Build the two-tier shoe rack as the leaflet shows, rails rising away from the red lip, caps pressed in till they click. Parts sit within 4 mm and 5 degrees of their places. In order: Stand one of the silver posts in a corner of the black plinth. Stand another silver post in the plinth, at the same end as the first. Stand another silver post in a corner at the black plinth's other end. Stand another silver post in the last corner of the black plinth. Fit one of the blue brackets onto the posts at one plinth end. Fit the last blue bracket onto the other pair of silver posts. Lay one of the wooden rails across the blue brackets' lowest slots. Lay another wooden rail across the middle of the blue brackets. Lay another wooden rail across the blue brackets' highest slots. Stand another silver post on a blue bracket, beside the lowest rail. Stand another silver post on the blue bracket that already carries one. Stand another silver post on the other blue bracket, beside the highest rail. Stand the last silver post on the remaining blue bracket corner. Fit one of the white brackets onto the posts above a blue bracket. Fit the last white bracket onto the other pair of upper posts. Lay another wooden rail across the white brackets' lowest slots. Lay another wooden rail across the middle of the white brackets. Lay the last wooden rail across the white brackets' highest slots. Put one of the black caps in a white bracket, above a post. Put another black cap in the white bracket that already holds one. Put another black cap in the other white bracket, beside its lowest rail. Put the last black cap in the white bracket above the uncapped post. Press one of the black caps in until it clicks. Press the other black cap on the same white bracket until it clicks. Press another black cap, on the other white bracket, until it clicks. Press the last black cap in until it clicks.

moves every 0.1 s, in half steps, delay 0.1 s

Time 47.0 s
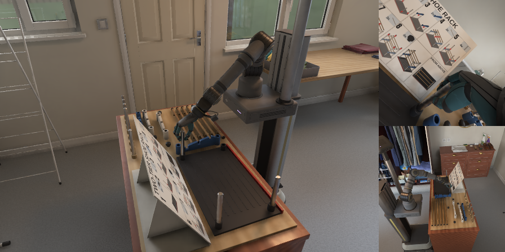C532 R489648462486599493406485471010t514530604i519556604m504549600e574564514

R497446504t500498500i500502500m500503500
R489416510t500492500i500506500m500507501
R478396522t499486500i500510501m501513503
R448398544t499487501i501508501m501511504
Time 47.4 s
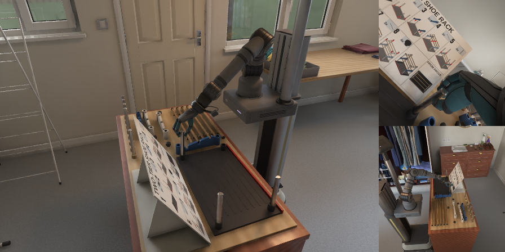C532 R489641462486599493406484470017t514527604i519559604m504553600e574561517

R419418567501502502500t499491501i501504501
R397446584i501499501m501503502
R386464594t500498500
R383474598499500503500t500499500i500499500
